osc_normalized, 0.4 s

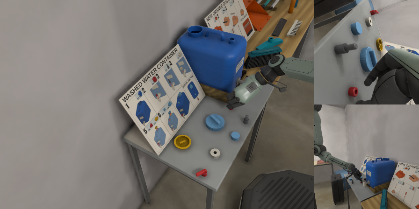R 471 46 45, 57 6 -82, -10 100 0, 21, tips 19 28 149, 20 84 150, 8 52 90, -13 48 80. Camera -21 787 935, 59 -38 -71, -62 -77 -10

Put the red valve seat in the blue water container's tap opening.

[0.003, 0.002, -0.140, -0.006, 0.003, 0.007, 0.75, -0.001, 0.033, 0.000, 0.001, -0.025, 0.000, 0.000, 0.000, 0.000, 0.000, 0.000, 0.000]
